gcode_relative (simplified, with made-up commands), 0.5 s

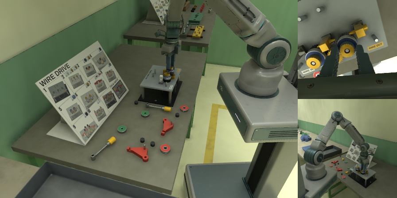R 367 -289 142, 1 0 -100, -61 -79 0, 29. Base. Camera 512 746 677, -3 -81 -58, -100 4 -1

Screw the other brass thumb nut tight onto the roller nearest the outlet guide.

G91 G1 X0.5 Y0.4 Z5.1 A0.1 B0.4 C57.0 S28.7
